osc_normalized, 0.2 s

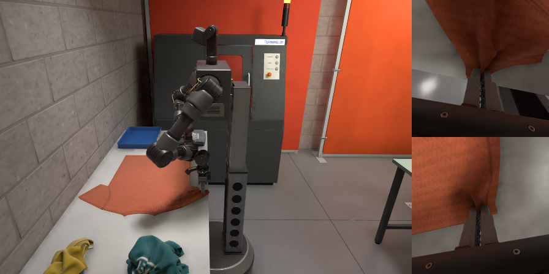R 198 -255 28, -1 0 -100, -2 -100 0, 4. L 95 208 39, -2 1 -100, -2 -100 -1, 4. Base. Camera 108 1546 934, -2 -92 -39, -100 2 1

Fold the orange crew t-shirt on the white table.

[-0.004, -0.004, -0.036, 0.006, -0.014, -0.002, 1.00, -0.009, 0.004, -0.082, 0.000, 0.000, 0.000, 0.95, 0.000, 0.000, 0.000]
